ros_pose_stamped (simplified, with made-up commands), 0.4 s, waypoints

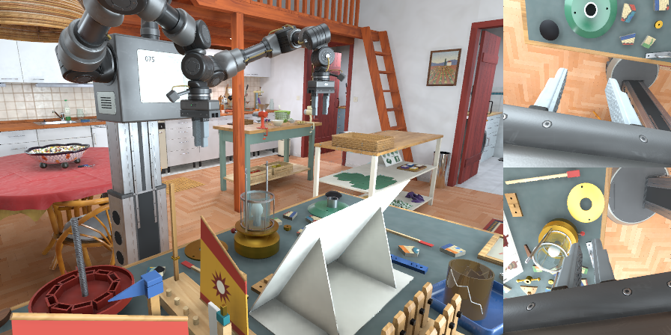R 390 -62 342, 0 0 -100, -99 -10 0, 15. L 476 493 403, 0 0 -100, -22 -98 0, 52. Base. Camera 1078 -662 490, -62 75 -24, 77 64 0
right_pose: {position: {x: 0.3903, y: -0.0617, z: 0.3424}, orientation: {x: 0.743, y: -0.669, z: 0.001, w: 0.001}}
right_gripper: {position: 0.0152}
left_pose: {position: {x: 0.4756, y: 0.4934, z: 0.4029}, orientation: {x: -0.994, y: 0.110, z: 0.000, w: 0.001}}
left_gripper: {position: 0.0518}
base: {forward: 0.0000, left: 0.0000, turn_left: 0.000}

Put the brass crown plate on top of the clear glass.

right_pose: {position: {x: 0.3915, y: -0.0593, z: 0.2668}, orientation: {x: 0.743, y: -0.669, z: 0.000, w: 0.002}}
left_pose: {position: {x: 0.4756, y: 0.4910, z: 0.4038}, orientation: {x: -0.994, y: 0.110, z: 0.000, w: 0.001}}
base: {forward: 0.0002, left: 0.0000, turn_left: 0.001}
